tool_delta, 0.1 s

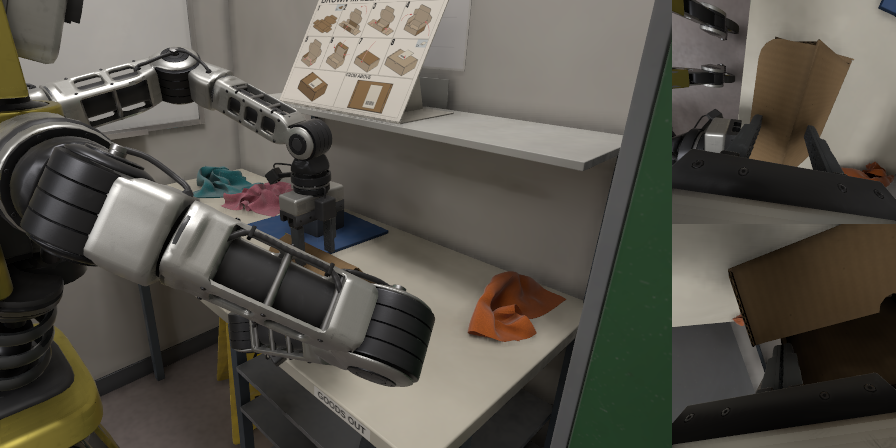R 30 456 717, 75 22 63, -63 -6 77, 2. L -38 384 787, 3 100 2, 73 -4 68, 60. Base. Camera 550, 0 39 92, 100 0 0

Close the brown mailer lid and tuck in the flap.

R500500500500501500498 L500505515494500501496 B500500500
